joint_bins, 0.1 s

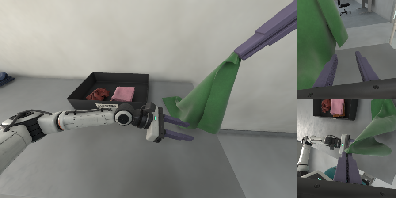R joints 114 53 -70 87 134 -102 52, 409 -184 400, -2 60 -80, 3 -80 -60, 3. L joints 60 35 -81 115 86 -26 -23, 371 -128 105, 4 -93 -36, -100 -4 0, 49. Torso joints 300. Base. Head 6 43. Camera 153 8 474, 73 7 -68, 10 -100 0

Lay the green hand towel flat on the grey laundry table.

128 128 128 128 128 128 128 0 130 123 125 125 123 130 134 98 129 128 128 128 128 128
